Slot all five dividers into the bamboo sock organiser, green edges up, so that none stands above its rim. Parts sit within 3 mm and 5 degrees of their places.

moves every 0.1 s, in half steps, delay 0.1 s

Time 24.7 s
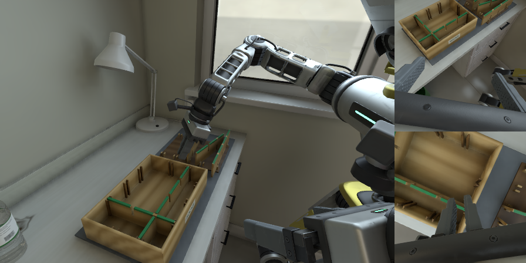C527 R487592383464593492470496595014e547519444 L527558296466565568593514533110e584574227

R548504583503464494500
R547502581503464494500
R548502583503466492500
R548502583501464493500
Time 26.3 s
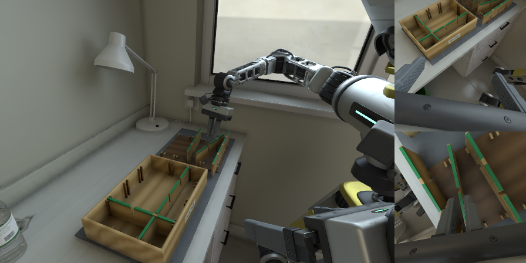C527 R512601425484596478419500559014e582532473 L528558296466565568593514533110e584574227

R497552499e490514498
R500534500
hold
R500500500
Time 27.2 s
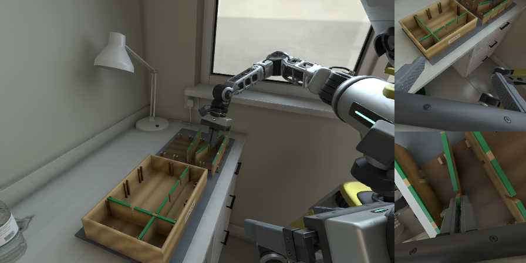C527 R512610425484596478419500559005e580534472 L527558296466565568593514533110e584574227

R500494500
R500470500
R500442500
R500418500
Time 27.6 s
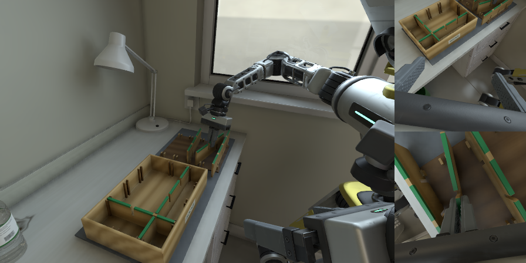C527 R512608425484596478419500559005e580534472 L527558296466565568593514533110e584574227

R498406496500502500500
R488416481500510500500
R477436460501520497500
R463466443501530497500e445464472
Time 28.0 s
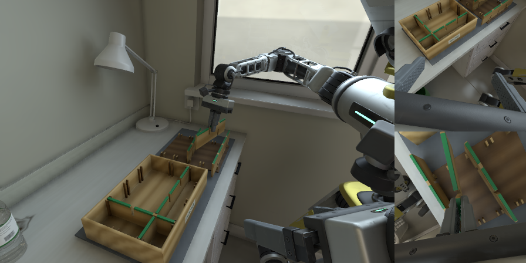C527 R511589423482596478421499562005e582530473 L528558296466565568593514533110e584574227

R456490433502536499500e433462463
R455504431500538500500e428468454
R456504428499538498500
R454504429499538498500
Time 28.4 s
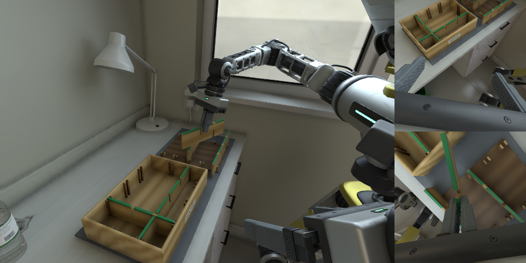C527 R503585410479597484439500579005e568522465 L527558296466565568593514533110e584574227

R454502429500538500500
R456502428500538500500
R456502428500540500500
R456502428501540497500
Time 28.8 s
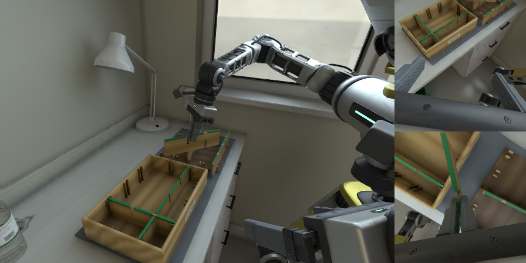C527 R493586395477597490463501593005e554518452 L527558296466565568593514533110e584574227

R457502430501538497500
R457502430500538500500e453492414
R457504430500538500500e458498411
R457502430500538500500e462504407
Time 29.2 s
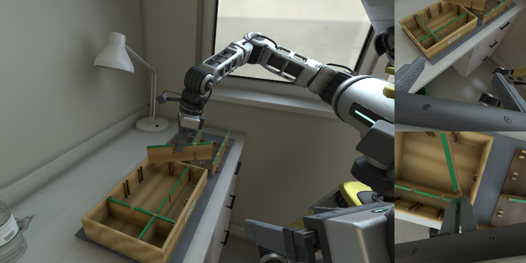C527 R483587380477597497491501600005e542517434 L527558296466565568593514533110e584574227

R457502430500538500500e467510402
R457502430502538499500
R458506432502536499500
R467510445500528500500
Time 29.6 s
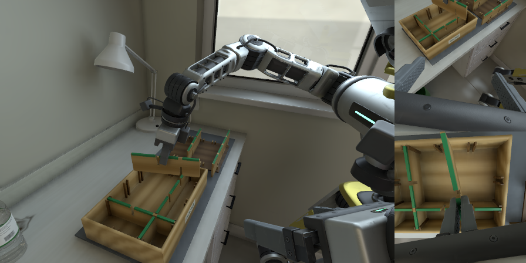C527 R474587365478597505520500598005e534519413 L527558296466565568593514533110e584574227

R479514464498520501500
R490508485
R495502496
R498500501
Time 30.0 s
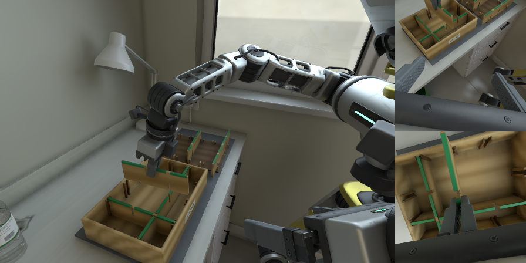C527 R469590356479598508535500594005e532524400 L527558296466565568593514533110e584574227

hold
R500502500
R500514500
R498524501
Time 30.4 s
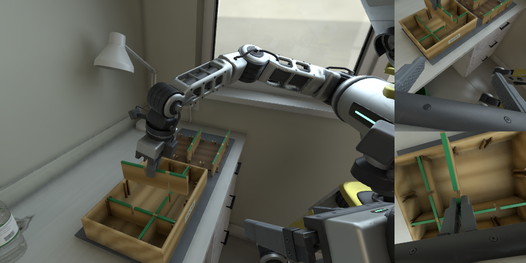C527 R468590356479597507534500594005e532524400 L527558296466565568593514533110e584574227

R495520503
R493510504
R496510502503500505500
R500516500505500509500
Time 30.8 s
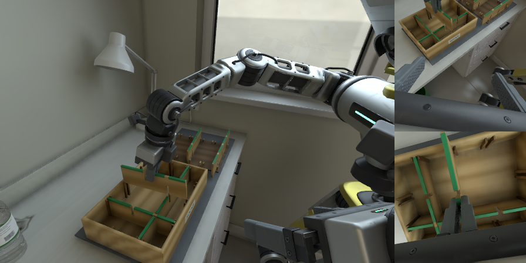C527 R468594356479597508534500594005e532526400 L528558296466565568593514533110e584574227

R500530500502500508500
R501544502500500504500
R501552502
R500550500
